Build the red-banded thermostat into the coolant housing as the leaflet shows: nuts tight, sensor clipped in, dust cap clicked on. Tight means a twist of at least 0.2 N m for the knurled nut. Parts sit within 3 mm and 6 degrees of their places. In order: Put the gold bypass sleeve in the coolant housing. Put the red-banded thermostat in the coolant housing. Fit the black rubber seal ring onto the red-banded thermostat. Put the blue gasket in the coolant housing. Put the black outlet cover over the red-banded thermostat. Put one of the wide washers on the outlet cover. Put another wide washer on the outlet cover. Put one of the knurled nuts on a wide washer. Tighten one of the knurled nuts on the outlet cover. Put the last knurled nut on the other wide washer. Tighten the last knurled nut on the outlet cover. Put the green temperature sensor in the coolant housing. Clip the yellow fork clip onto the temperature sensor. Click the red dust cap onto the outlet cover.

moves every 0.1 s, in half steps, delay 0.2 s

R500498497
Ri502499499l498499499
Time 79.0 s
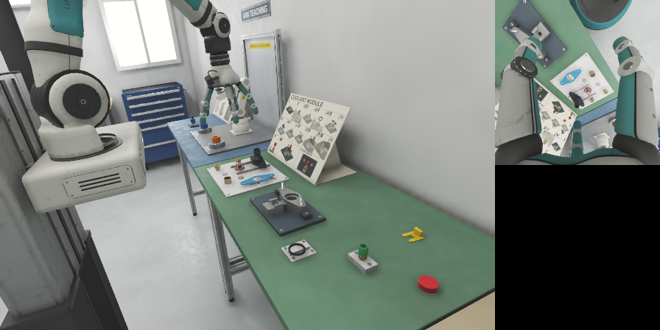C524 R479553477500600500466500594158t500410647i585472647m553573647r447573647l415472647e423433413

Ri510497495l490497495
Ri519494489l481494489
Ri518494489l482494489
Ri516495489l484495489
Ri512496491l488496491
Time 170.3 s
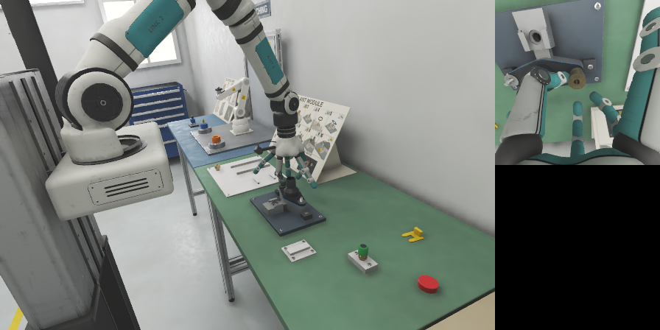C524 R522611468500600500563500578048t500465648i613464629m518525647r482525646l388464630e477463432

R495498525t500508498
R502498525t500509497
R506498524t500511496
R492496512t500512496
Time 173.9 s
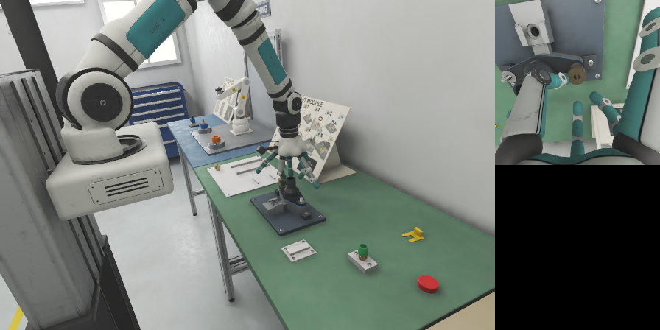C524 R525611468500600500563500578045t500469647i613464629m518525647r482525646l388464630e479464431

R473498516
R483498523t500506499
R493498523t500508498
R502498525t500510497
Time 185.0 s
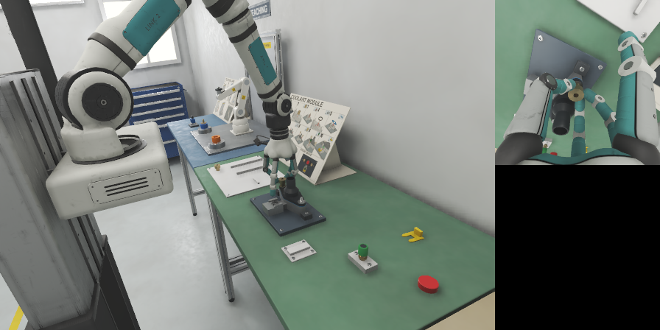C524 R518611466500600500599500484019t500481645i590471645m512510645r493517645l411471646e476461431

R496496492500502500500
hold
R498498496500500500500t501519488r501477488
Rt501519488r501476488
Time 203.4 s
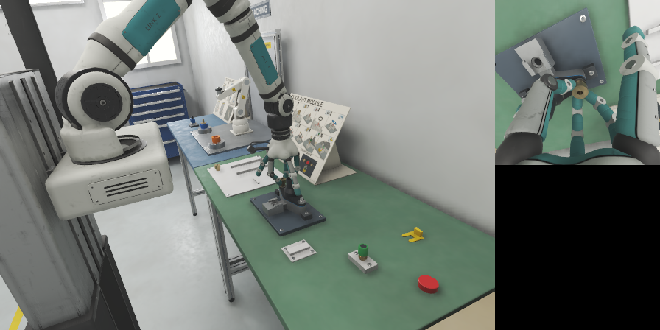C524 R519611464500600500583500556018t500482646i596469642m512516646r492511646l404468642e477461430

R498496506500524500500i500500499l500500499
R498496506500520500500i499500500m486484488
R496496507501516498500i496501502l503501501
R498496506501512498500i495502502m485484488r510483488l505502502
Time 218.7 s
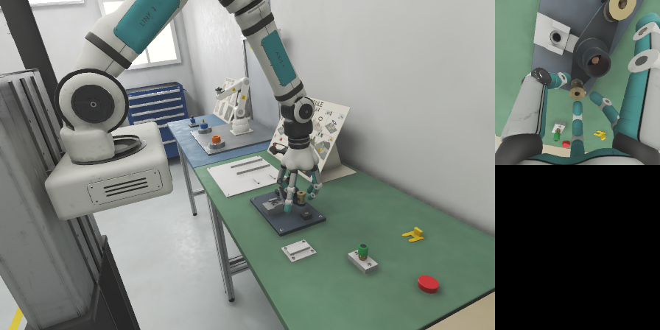C524 R529609438500600500598500482045t500469647i610464631m518524647r482525646l390465632e482458415

R501500490
R507504477500502500500
R516506466l496499496
R530502462
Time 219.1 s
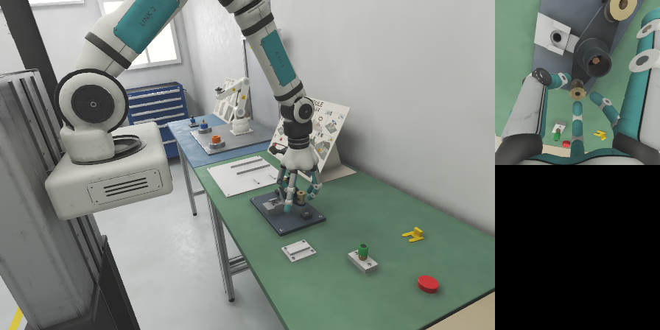C524 R529609437500600500598500482045t500470647i612464630m518524647r482525646l391465633e483458414

R531498476
R518498500l498499498
R501498517
R491498523
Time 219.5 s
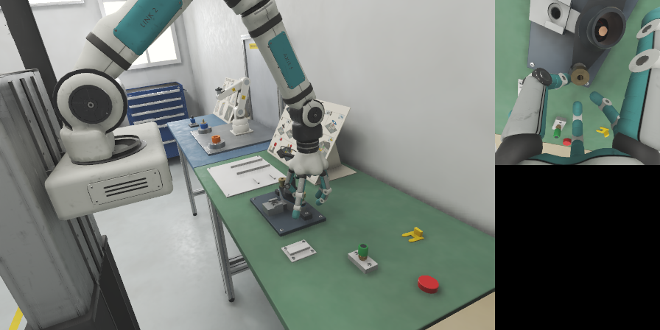C524 R535610431500600500598500481045t500470647i612464630m518524647r482525646l391465632e486460412

R492498528t500499500l496499496
R501498530
R511498527
R516498521t500507498l498499498
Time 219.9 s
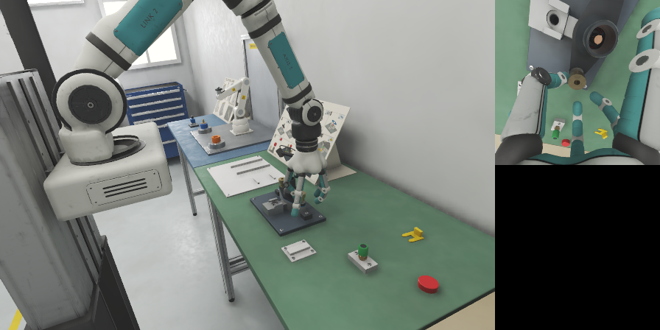C524 R533610435500600500598500482048t500465648i612464630m518524647r482525646l391465632e485460415

R522498514t500509497
R526496506t500510497
R516496509t500512496l496499496
R496498517t500513496
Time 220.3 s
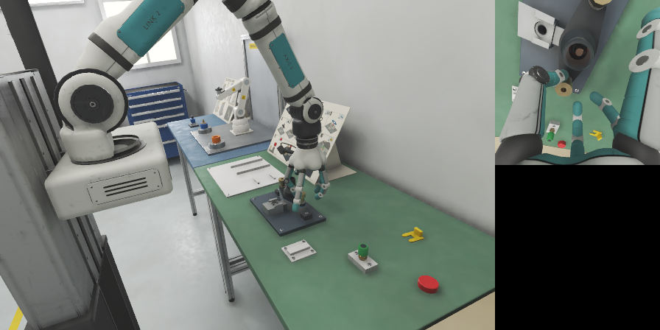C524 R536610440500600500598500482050t500462648i612464630m518524647r482525646l391465632e486462416

R471498507t500509497
R451498477t500501500l498499498
R463498448t500496502
R500498432t500495502
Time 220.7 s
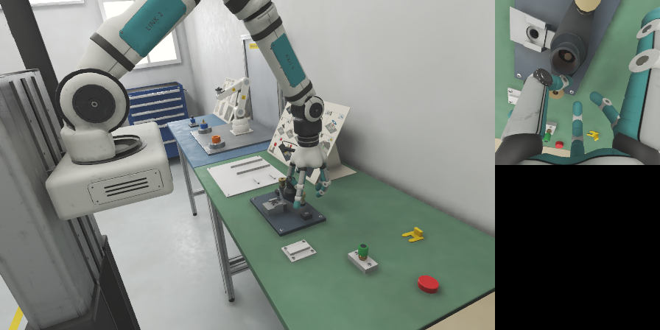C524 R534610442500600500598500481041t500475644i612464630m518524647r482525646l390465632e484460417

R526498448t500496501l496499496
R526500488
R510500516t500499500
R495498525
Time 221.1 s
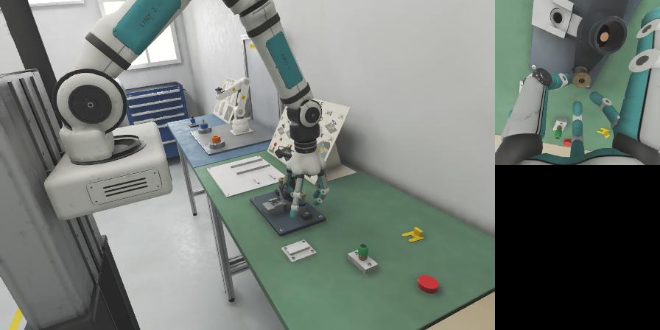C524 R534610431500600500598500481045t500470647i612464630m518524647r482525646l390464632e486460412

R494496526l497499497
R501498530t500502500
R508498528t500505499l496499496
R516498521t500507498
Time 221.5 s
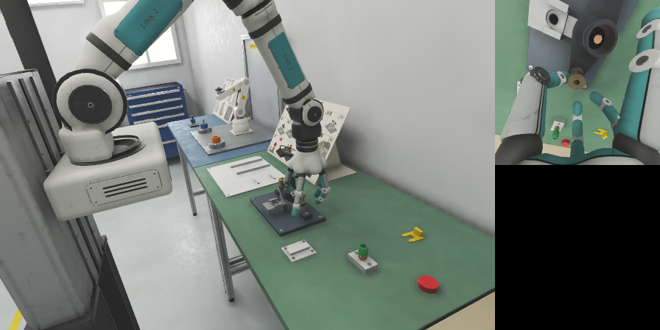C524 R533610435500600500598500482048t500465648i612464630m518524647r482525646l390464632e485460415

R522498514t500509497
R528496508t500510497
R516496509t500512496
R496498517t500514496
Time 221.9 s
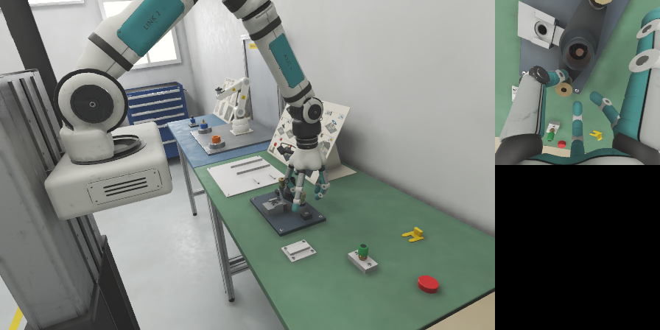C524 R536611440500600500598500482050t500462649i612464630m518524647r482525646l389464631e486462417

R471498507t500510497
R451498477t500501500
R454498464t500495501
R477498475t500494502
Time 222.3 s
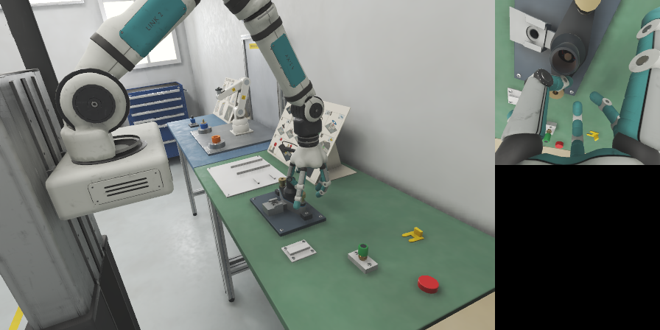C524 R534610441500600500598500481040t500476645i612464630m518524647r482525646l389464631e484460417

hold
hold
R498498499
R506498481
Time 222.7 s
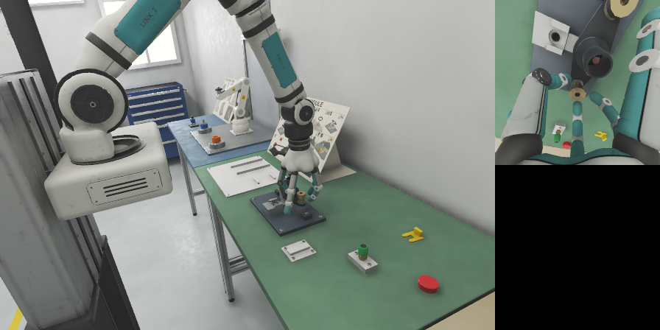C524 R529610437500600500598500481045t500470647i612464630m518524647r482525646l389464631e483459416

R522498453
R530498455
R524498487
R510498516
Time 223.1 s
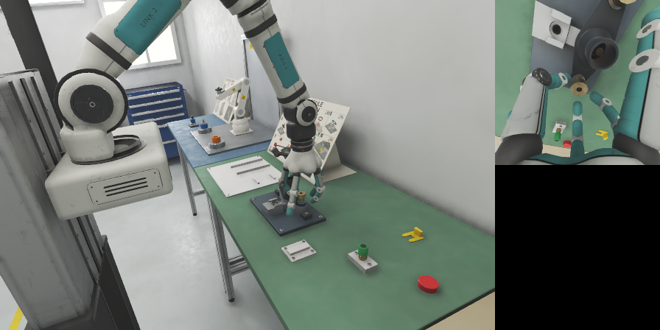C524 R532610432500600500598500481045t500470647i612464630m518524647r482525646l389464631e485459412

R495500525
R494498526
R500498531
R509498529t500504498
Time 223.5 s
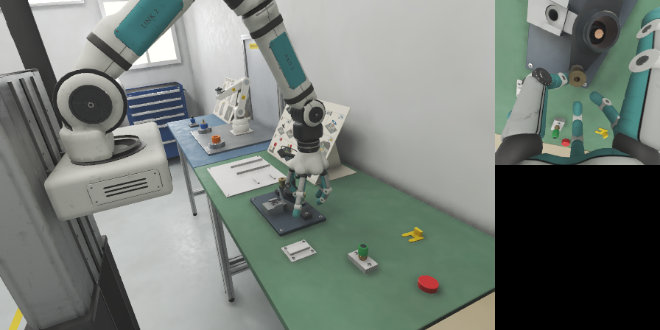C524 R533611433500600500598500482046t500467648i612464630m518524647r482525646l389464631e485460414

R516498521t500507497
R522498514t500509497
R526498506t500511497
R516498509t500512496
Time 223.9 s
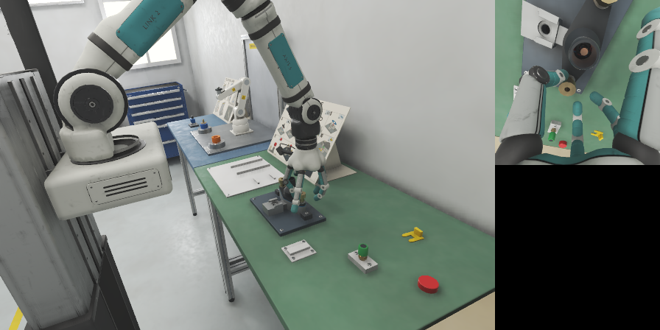C524 R535611439500600500598500482050t500463648i612464630m518524647r482525646l389464631e486462416

R494498516t500513496
R469498505t500508497
R451496477t500499501
R463498448t500495502
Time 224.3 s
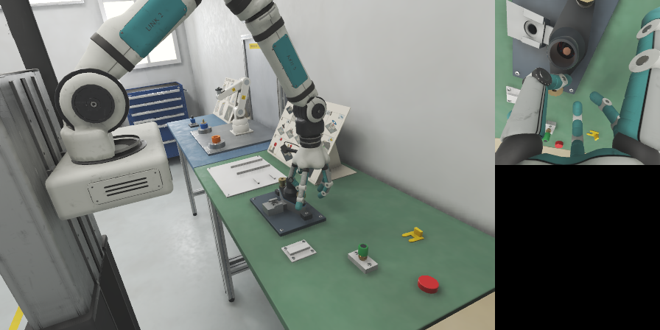C524 R536611442500600500598500481042t500474645i612464630m518524647r482525646l389464631e485462418

R500498432t500495502
R526500448t500497501
R526498488
R511498518
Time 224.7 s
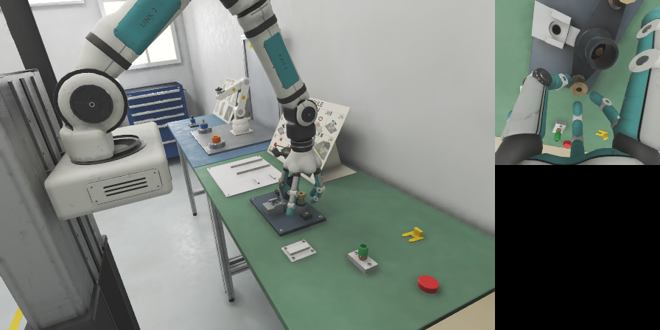C524 R532611432500600500598500481044t500470646i612464630m518524647r482525646l389464631e485460412

R495498525
R492498528
R500498531
R509498529t500504499
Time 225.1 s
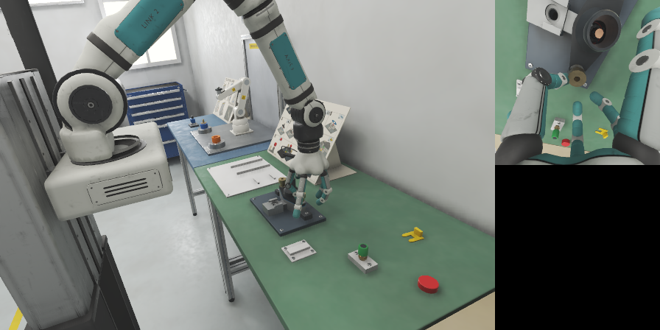C524 R533611433500600500598500482046t500467647i612464630m518524647r482525646l389464631e485460414

R516498521t500507498
R522498514t500509497
R526496506t500510497
R516498509t500512496
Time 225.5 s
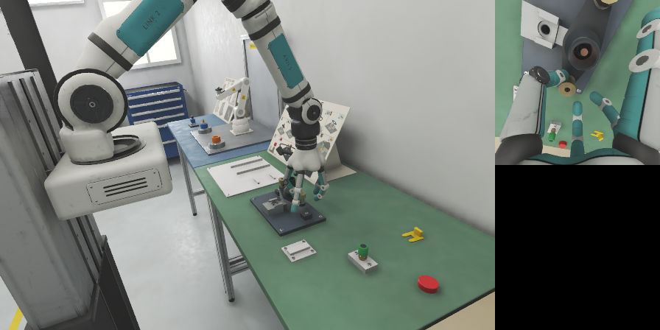C524 R534611439500600500598500482049t500463648i612464630m518524647r482525646l389464631e486462416

R494498516t500513496
R469498505t500508497
R451496477t500499500
R463498448t500495502
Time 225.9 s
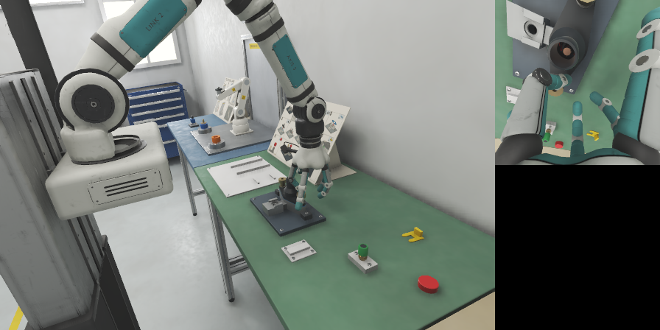C524 R536611442500600500598500481042t500475645i612464630m518524647r482525646l389464631e485462418

R503498432t500495502
R526500448
R525500489
R509498518
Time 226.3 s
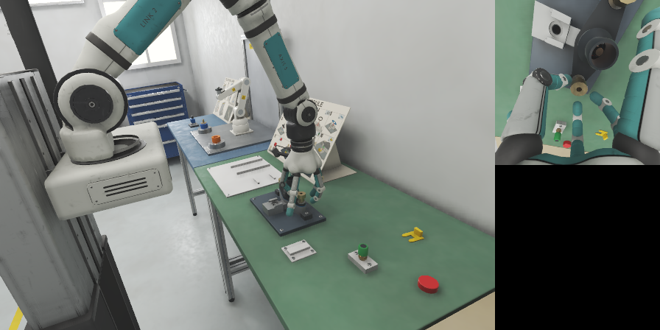C524 R532611432500600500598500481044t500470646i612464630m518525647r482525646l389464631e486460412

R495498525
R495496527
R501498530
R509498529
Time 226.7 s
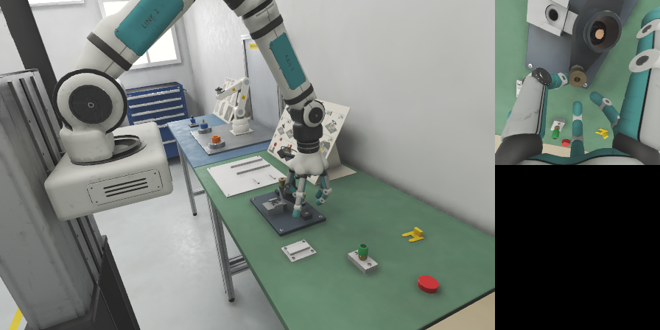C524 R533611433500600500598500482047t500467647i612464630m518525647r482525646l389464631e485460414

R516498521t500507498
R522498514t500508497
R526496506t500510497
R516496509t500512496
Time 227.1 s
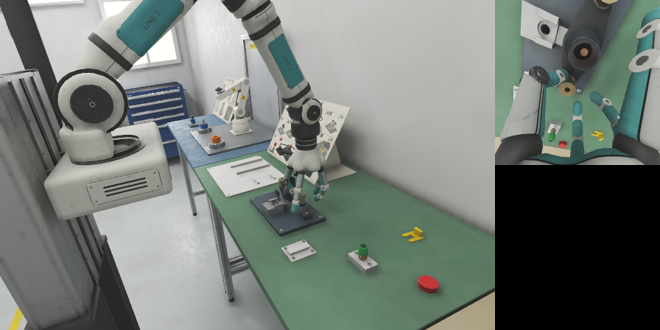C524 R534611439500600500598500482049t500463648i612464630m518525647r482525646l389464631e486462416

R496498517t500514496
R471498507t500510497
R451498477t500501500
R454498464t500495502
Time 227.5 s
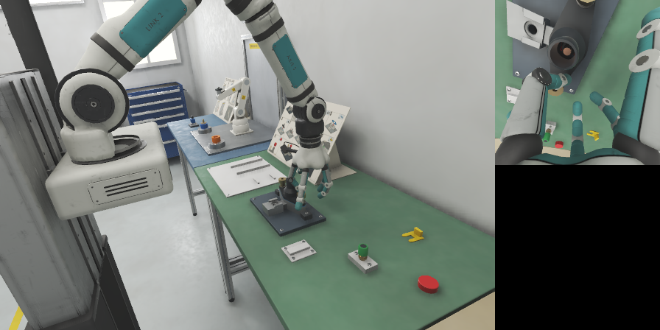C524 R536611442500600500598500481042t500474645i612464630m518525647r482525646l389464631e485462418

R477498475t500494502
hold
hold
hold
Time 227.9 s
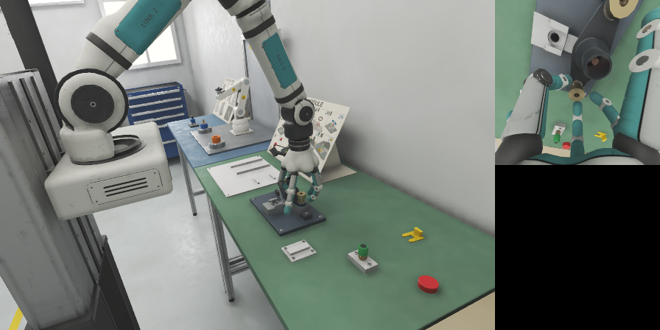C524 R529611437501600500598500481044t500471647i612464630m518525647r482525646l389464631e483459416

hold
R514498468
R529498444
R528498466
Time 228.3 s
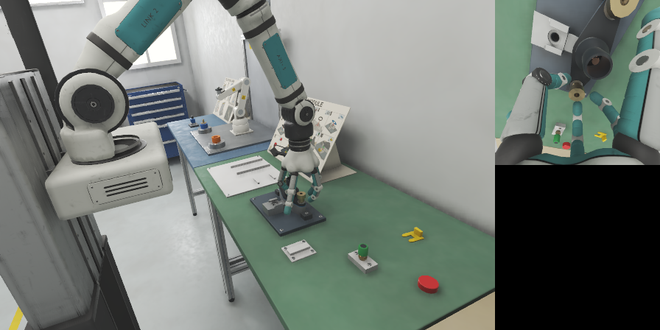C524 R529611437500600500598500482045t500470647i612464630m518524647r482525646l389464631e484459415

R517498504
R502498523
R492498525
R497498529
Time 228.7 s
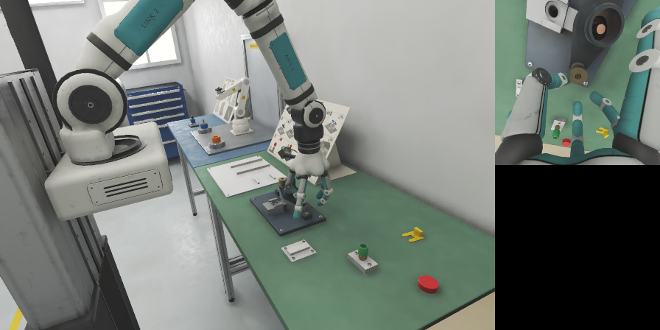C524 R534611432500600500598500482045t500469647i612464630m518525647r482525646l389464631e486460413

R505498531t500503499
R513498524t500506498
R519498518t500508497
R525498511t500510497
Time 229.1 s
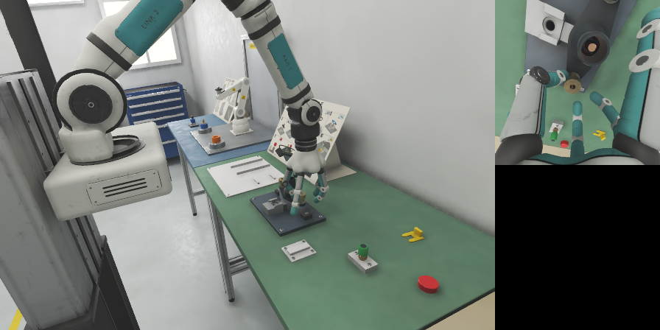C524 R533611438500600499598500482049t500463648i612464630m518525647r482525646l389464631e485461416

R525498505t500512496
R507498511t500513496
R483498514t500511496
R458496494t500504499
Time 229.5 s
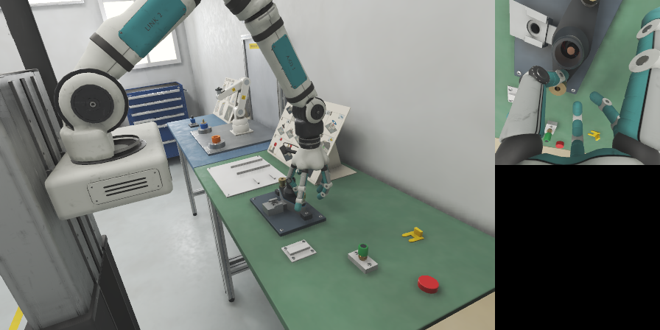C524 R538611441500600500598500481046t500469647i612464630m518525647r482525646l388464631e487463417

R451496461t500496502
R479498438t500494502
R517500433t500495501
R528500466t500498501
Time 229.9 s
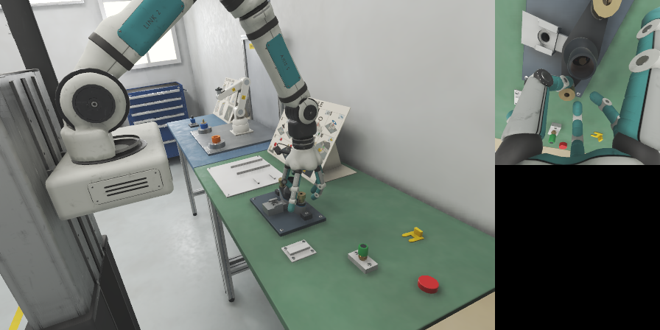C524 R530611437500600500598500482043t500473646i612464630m518525647r482525646l388464630e484459414

R519498506
R501498524
R492498525
R497498529
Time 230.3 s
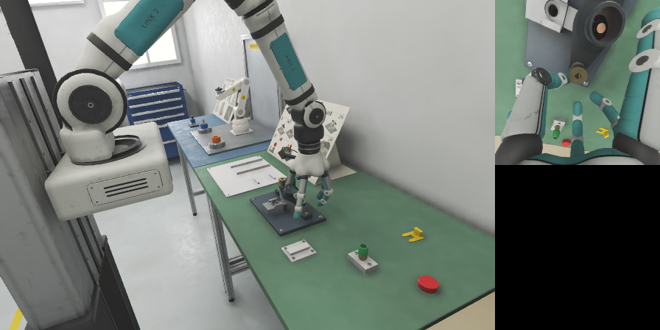C524 R534611432500600500598500482045t500470647i612464630m518525647r482525646l388464630e486461413

R505498531
R512498526t500506498
R519498518t500508497
R525496511t500509497
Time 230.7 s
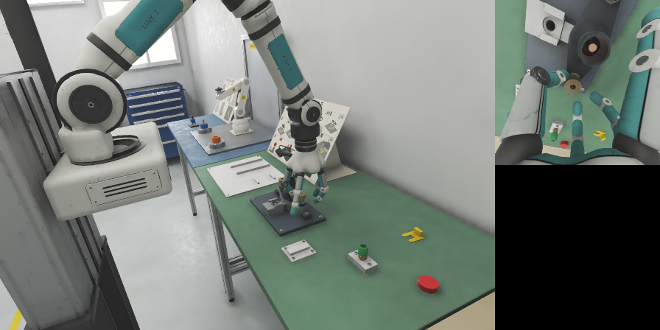C524 R533611438500600499598500482049t500464649i612464630m518525647r482525646l388464630e486461416

R525496505t500511496
R507498511t500512496l498499498
R483498514t500511496
R460496492t500505498
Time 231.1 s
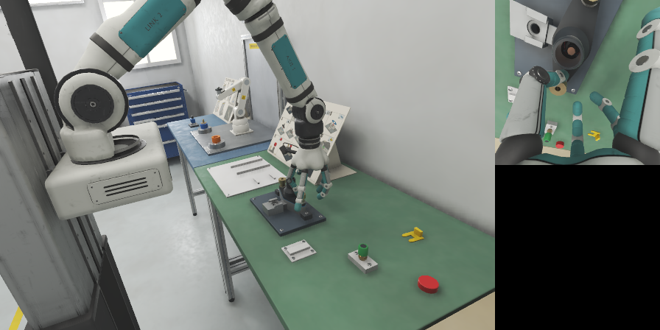C524 R537611441500600500598500481046t500468647i612464630m518525647r482525646l388464630e486463417

R451498461t500497501l500500499
R481498439t500495502
R517498433t500495502l499500499
R528500466t500497501l498499498
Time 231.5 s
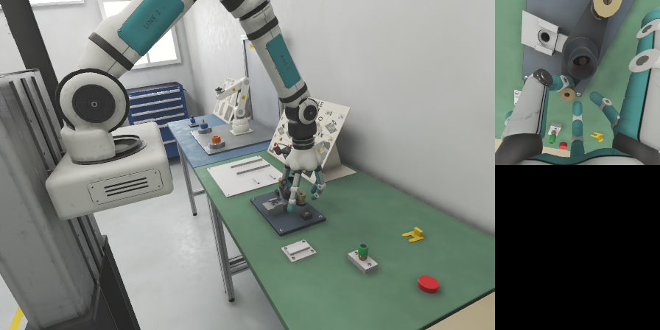C524 R530611437500600500598500482043t500473645i612464630m518525647r482525646l388464630e484459414

R519500506l498499498
R501498524l497499497
R491498523l497499497
R497496529t500501500
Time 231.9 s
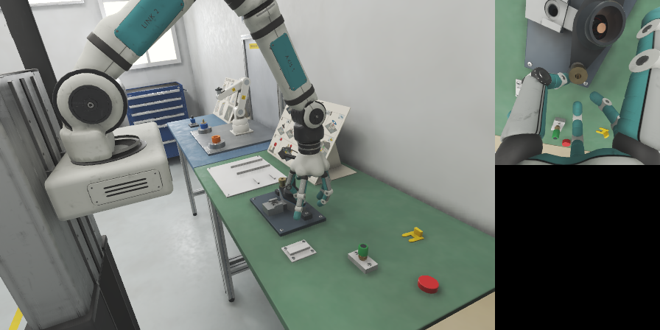C524 R534611432500600500598500482045t500469646i612464630m518525647r482525646l390464631e486461413

R505498531
R514498527t500505499
R520496520t500508498
R525496511t500510497
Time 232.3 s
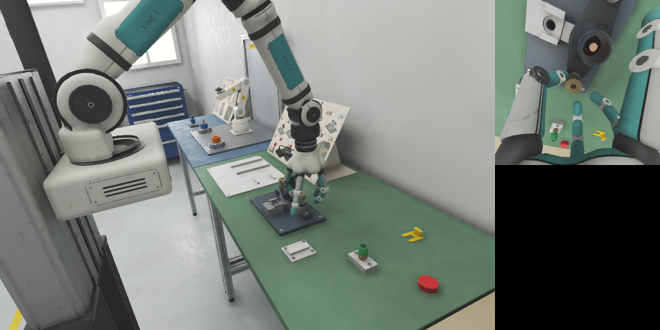C524 R533611437500600499598500482049t500464648i612464630m518525647r482525646l389464631e486462416

R523498507t500511496
R508496512t500513496
R484496515t500513496
R460496492t500505499
